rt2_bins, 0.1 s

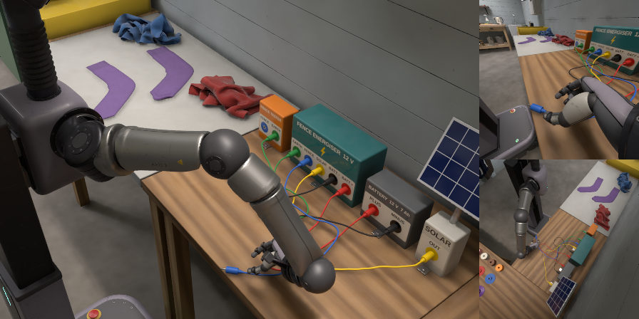R 269 -417 53, -45 59 -67, 79 61 0, 20, tips 13 17 104, 13 62 105, 5 37 62, -8 34 56. Base. Camera -262 -984 974, 51 59 -63, 76 -65 0

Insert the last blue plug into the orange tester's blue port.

0 123 134 122 128 128 130 192 128 128 128 128 128 128 128 128 128 128 128 128 128 128 128
